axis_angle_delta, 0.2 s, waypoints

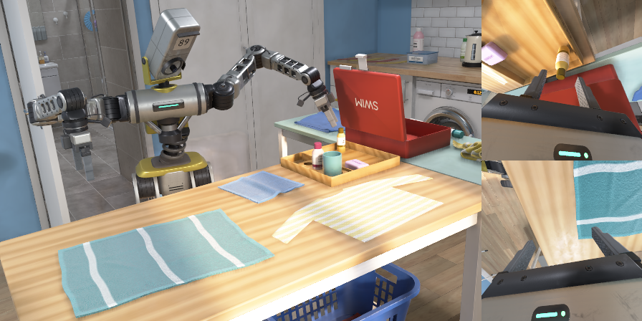R 521 -308 201, 0 0 -100, 96 28 0, 110. L 154 651 133, 21 38 -90, -87 49 0, 56. Base. Camera 1960 -198 650, -92 23 -32, 26 96 -7

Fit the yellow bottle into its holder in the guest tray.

right position: 0.0 0.0 0.0
left position: 0.4 0.6 -1.4
base: 0.0 0.0 0.0
